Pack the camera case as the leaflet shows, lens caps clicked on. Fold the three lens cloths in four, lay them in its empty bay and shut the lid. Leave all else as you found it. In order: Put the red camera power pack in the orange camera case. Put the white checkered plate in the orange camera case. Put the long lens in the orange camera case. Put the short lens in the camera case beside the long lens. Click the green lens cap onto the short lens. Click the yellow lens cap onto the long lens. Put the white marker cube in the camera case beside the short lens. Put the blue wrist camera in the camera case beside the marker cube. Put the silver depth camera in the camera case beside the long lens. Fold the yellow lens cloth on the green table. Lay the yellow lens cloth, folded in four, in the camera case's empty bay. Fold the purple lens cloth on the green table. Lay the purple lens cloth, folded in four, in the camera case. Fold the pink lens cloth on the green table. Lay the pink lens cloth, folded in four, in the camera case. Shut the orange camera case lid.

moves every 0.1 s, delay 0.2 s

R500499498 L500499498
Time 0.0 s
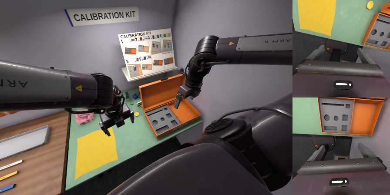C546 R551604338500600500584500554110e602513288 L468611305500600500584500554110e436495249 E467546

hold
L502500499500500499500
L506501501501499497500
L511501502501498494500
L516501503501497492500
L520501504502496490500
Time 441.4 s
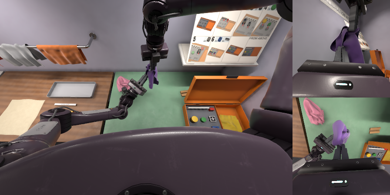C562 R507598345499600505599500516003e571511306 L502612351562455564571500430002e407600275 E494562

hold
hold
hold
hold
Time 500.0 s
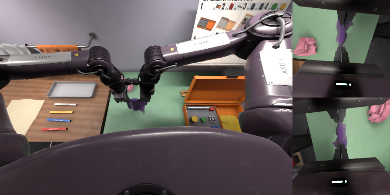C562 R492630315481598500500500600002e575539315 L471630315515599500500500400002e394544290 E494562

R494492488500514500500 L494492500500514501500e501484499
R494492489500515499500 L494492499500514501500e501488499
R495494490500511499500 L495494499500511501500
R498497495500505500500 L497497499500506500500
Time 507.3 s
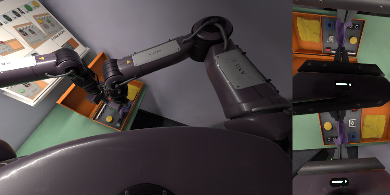C562 R459633305482598506534500594002e540543317 L439633313508600497466500406002e379539272 E494562

R504525504 L504525504
R506524507 L505523506
R507514514 L507513513
R508503519 L508503519
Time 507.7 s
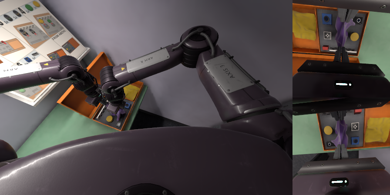C562 R456641306481598507534500594002e537548317 L435642314506600498466500406002e379543272 E494562

R506498513 L506498514
L503498505
R501499499
hold
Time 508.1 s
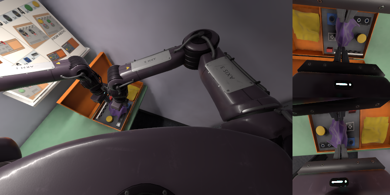C562 R458645312481598507534500594002e540550317 L437645320506600498466500406002e383544277 E494562

hold
R504498507 L504498507e508497509
R507498515500501500500 L507498514
R508498518 L508497517
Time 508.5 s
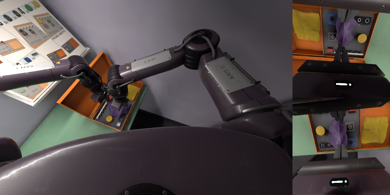C562 R458645312481598507534500594002e540550317 L437645320506600498466500406002e383544278 E494562

R508498517e505495502 L508498516
R508502516 L508503516
R508507517 L508507517500500500500
R509509518 L508509518
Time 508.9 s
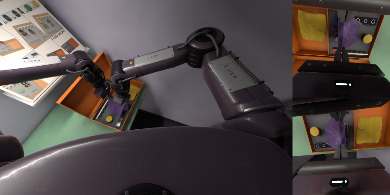C562 R461644319481598507535500594002e542548317 L440644327506600498465500406002e387543282 E494562

R510510519 L509509518
R511512520501500499500 L510511520502500499500
R511513521503500499500 L511513522503500499500
R511513522504500499500 L511514522503500499500
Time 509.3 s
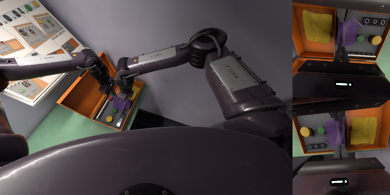C562 R464648328481598507535500594002e545550318 L443648335506600497465500406002e393546289 E494562

R511512521503500499500 L510512521504500499500
R507507513 L506507513
hold
R501499499 L501499499
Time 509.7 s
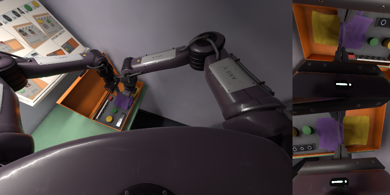C562 R469654337483598511534496594002e546552318 L448655345508600501466504406002e399550294 E494562

hold
hold
hold
R504504507502500500500 L504504506501500500500
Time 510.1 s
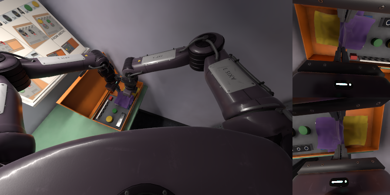C562 R469655339483598511534495594002e546553318 L448655346509600502466505406002e400550294 E494562

R507508514503500499500e497501499 L506508513502500499500
R508510516503500499500 L508509517503500499500
R508509516504500499500 L508509517504500499500
R508510515504501499500 L508510516
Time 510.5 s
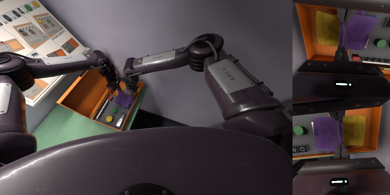C562 R470657342484598513534493594002e545553318 L449657349509600503466506406002e402552296 E494562

R508510516503500499500 L508509516503500499500
R509511518503500499500 L508511517504500499500
R509512520504500499500 L508513519504500499500
R509514520504500499500 L508514520504500499500
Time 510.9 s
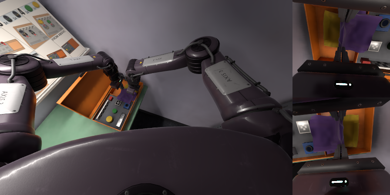C562 R473662349486597518534488593002e544556317 L452662357511599508466511407002e408556298 E494562

R509514519504500499500 L509513520505500499500
R507511517504500499500 L508511516505500499500
R506509514504500499500 L506509513504500499500
R505508512504500499500 L505508512504500499500
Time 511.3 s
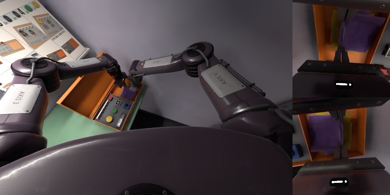C562 R477668358487597523534483592002e543560316 L456669366513598513466517407002e415561301 E494562

R505507511504500499500e494512498 L505508511504500499500
R505505506503501499500e497510498 L503504506e510504503
R503501501e498506499 L501500501
hold
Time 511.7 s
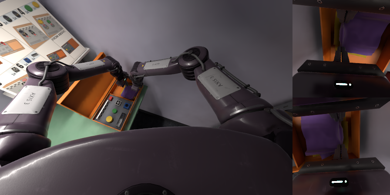C562 R479672365489595528534477591002e541564316 L458673372514597519466523409002e420565302 E494562

hold
hold
hold
hold
R501499499500499500512 L500499499501500499512
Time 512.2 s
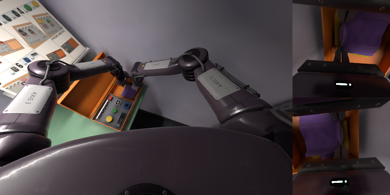C562 R479672365489595529534476591002e542564316 L458673373514597519466523409002e420564302 E494562

R501500499500499499500
L500499499501500500500
hold
hold
L501499499
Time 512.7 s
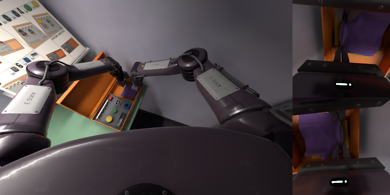C562 R479672365490595529533476591014e541564315 L458673373515597520467524409006e419564301 E494562

hold
hold
R502496502504500499503 L502497502504500499500
R503494505508500498503 L503495506507500497500
R504494507509500498503 L503494507508500497500
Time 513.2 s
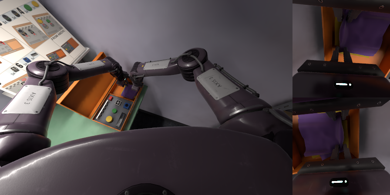C562 R479672365490595530533475591014e541564315 L458673373515597521466525409014e419564301 E494562

R503493507508500498504 L503493506508500498504
R503487504505500498500 L503486503505500498500
R501480499501500500506 L501479500501499499510
R500475495498500501500 L499475495498499501500
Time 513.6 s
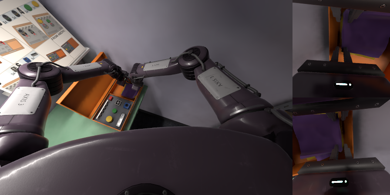C562 R480669369493591541532463587018e541562316 L460670376519593532468537413014e414564300 E494562

R499474491495500502500 L499474490495500502500
R498473489494500502500e506484502 L498473488494500502500
R497474488494500502506e504484502 L497474488494500503506
R496476487493500502500 L496475487493501503500
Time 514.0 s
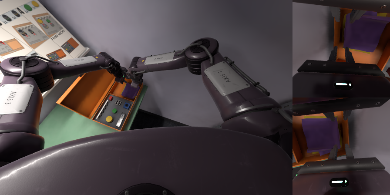C562 R480659366492593537533468589024e545557317 L459660374518594528468533411024e410558299 E494562

R496477485492500503500 L495477485492500503500e503485502
R496475485492500503500 L495475486492500502500e504482503
R497477484493500502500 L496477484492500503500
R496477485493500503500 L496477484493500503500
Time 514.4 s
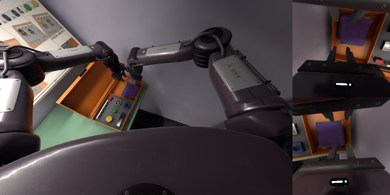C562 R478648361488596527534478592030e548550318 L457649369514597518467522408030e409551299 E494562

R496479486493500503500 L496478485493500503500
R498486492495500501500 L497486491
R499495496
R500500498500500500500 L500499499499500500500
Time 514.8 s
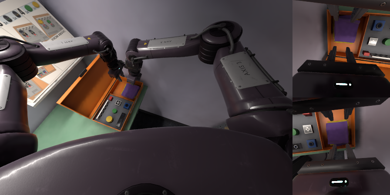C562 R476640355484597517534489593030e551546318 L455640363510599508466511407030e409544299 E494562

L501499499
hold
hold
hold
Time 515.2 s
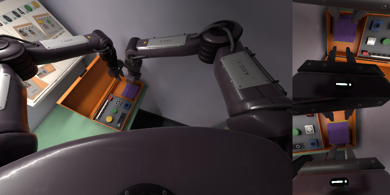C562 R475639355485597517534489593030e551545318 L455640363510599507466510406030e409544299 E494562

R508490487497500501500 L506490486498500501500
R514480474494500502500 L513481474495500502500
R516475469494500502500 L516476469494500503500
R516477470494501502494 L515477467494500502510
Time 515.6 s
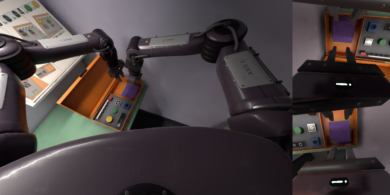C562 R478637351484598514534493594030e554544318 L456637359509599505466508406030e409543298 E494562

R514486477496506501500 L505484467496496498500
R511495484498512500500e511498498 L494492467498492494500e472499483
R509498486498515499500 L488496466499491493500
R508498487499515499500 L487495466499491493500
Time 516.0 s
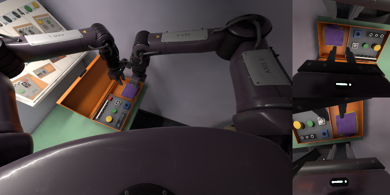C562 R483629340482598509543500590024e564541317 L459629344511599499472502404030e400539294 E494562

R510498486499515499500 L489494466499490492500
R512498486499515499500 L491495466499490492500
R512498487500515499500 L491495466499491493500
R511498487500515499500 L491495467499491493500
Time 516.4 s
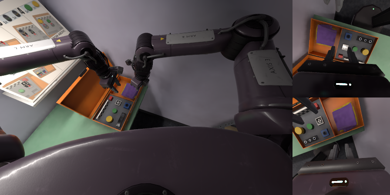C562 R488628335485598510560501580024e568541317 L455627331521598500485503401040e389540284 E494562

R511498486499515500500 L490495467499491493500
R511498486499515500500e504493498 L490495466498491493500
R512498486499515499500e500487499 L491494467499490493500e481506456
R511498486499515499500e500491499 L490494467499490493500e483504454
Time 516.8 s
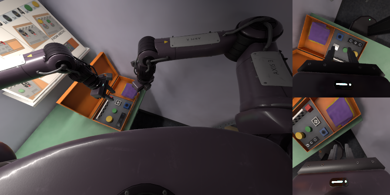C562 R492628329489599512577501564024e571542316 L450625317531595503499503400040e376544268 E494562

R511498486499515499500e501498500 L490494467499491493500
R511499487499514499500e501494499 L491495469499492493500
R507499493500509500500 L495497481499495495500
R503499497 L500499493
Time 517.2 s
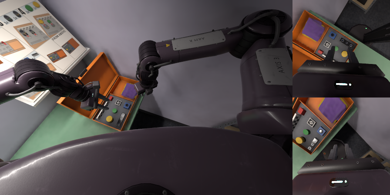C562 R497627324493599513590500544024e572539316 L445623303541591507514501401040e369547247 E494562

L502499500500500500500
hold
hold
hold
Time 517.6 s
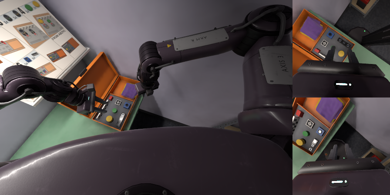C562 R498627323494599514592500539024e572536316 L444622300543590508517500401040e367548238 E494562

R501499497
L500499498
hold
hold
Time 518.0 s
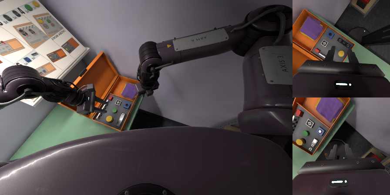C562 R498627323494599514592500540024e572536316 L444622300543590508517500401040e367548238 E494562

hold
R501499498
B500500502
B500501507
B500503514
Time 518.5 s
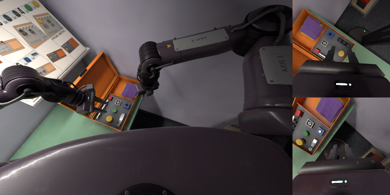C562 R498627323494599514592500540024e572536316 L444622300543590508517500401040e367548238 E494562

B500505522
B500506530
B500507537
B500508543
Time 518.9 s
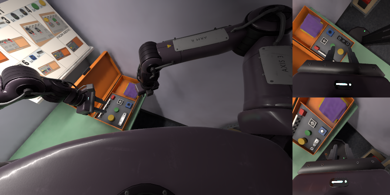C562 R497627322494599514592500540024e571536316 L444622300543590508517500401040e367548238 E494562

B500509549
B500510556
B500512561
B500513566
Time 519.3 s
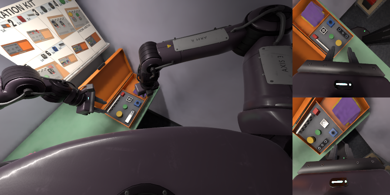C562 R498627322494599514592500540024e572536316 L444622300543590508517500401040e367548238 E494562

B500513571
B500514575
B500515577
B499515579
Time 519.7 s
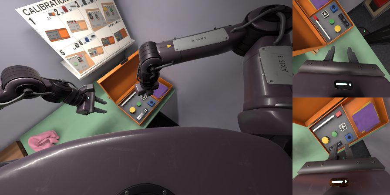C562 R498627322494599514592500540024e572536316 L444622300543590508517500401040e367548237 E494562

B499515582
B499515582
B500516583
B500516582
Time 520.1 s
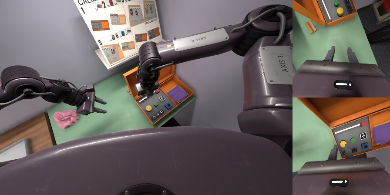C562 R498627322494599514592500540024e568536318 L444622299543590508517500401040e366548233 E494562

B500515581
B499515579
B499515578
L502499498 B499514574
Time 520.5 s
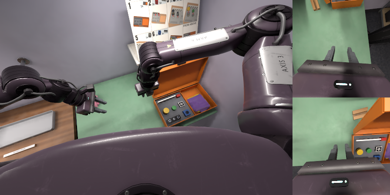C562 R498627322494599514592500540024e572536316 L444622300543590508517500401040e368548237 E494562

B500513570
B500512565
B500511561
B500510555
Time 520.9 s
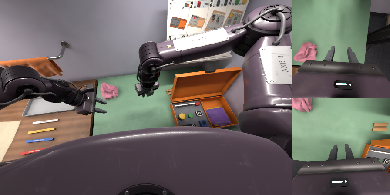C562 R498627322494599514592500540024e572536316 L445622300543590508517500401040e368548238 E494562

B500509549
B500508542
R501500499500500500500 B500507536
B500506529
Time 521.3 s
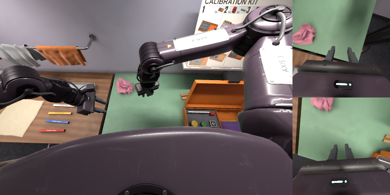C562 R498627322494599514592500540024e572536316 L445622300543590508517500401040e368548238 E494562

B500504521
B500502513
R502499499 B500501506
hold
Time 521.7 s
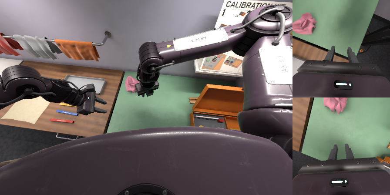C562 R498627323494599514592500540024e572536316 L445622300543590508517500401040e368548238 E494562

hold
hold
hold
R498511514500503500503
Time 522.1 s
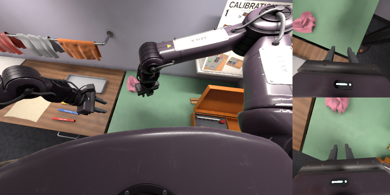C562 R498627323494599514592500540024e572536316 L444622300543590508517500401040e367548238 E494562

R497523530499506500500
R496528536499507500500
R496528536499507500500
R496527535499507500500e480515504
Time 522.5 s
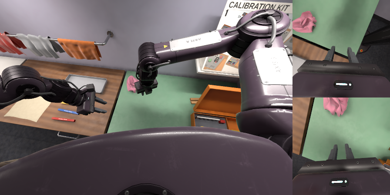C562 R497632329495599513594500535024e570540317 L444622300543590508517500401040e367548238 E494562

R495527535499506500500e479514504
R495526535499506500500e476517503
R496527535500507500500e475518501
R495527535500507500500
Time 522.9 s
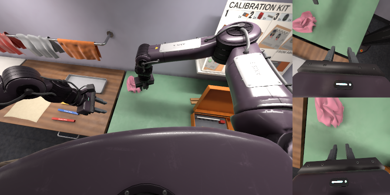C562 R494645345497599511597500526027e562547318 L444622299543590508517500401040e367548238 E494562

R496525532500506500500
R498515519500504500500
hold
hold
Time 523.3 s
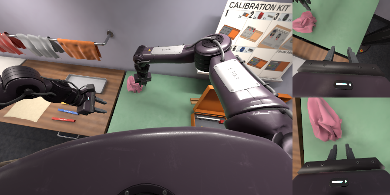C562 R492657361499600510599500515027e549556318 L444622299543590508517500401040e368548238 E494562

hold
hold
R500500500
hold
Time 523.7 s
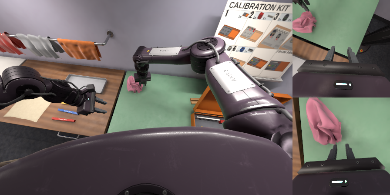C562 R492657362499599510599500515027e549556318 L445622299543590508517500401040e367548238 E494562

hold
hold
hold
R502499500
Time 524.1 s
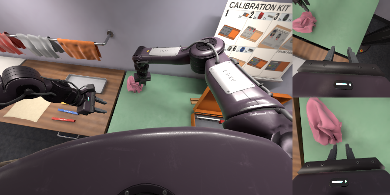C562 R492658362499599510599500515027e549556318 L445622299543590508517500401040e368548238 E494562

R502499500
hold
R502499499
hold
hold
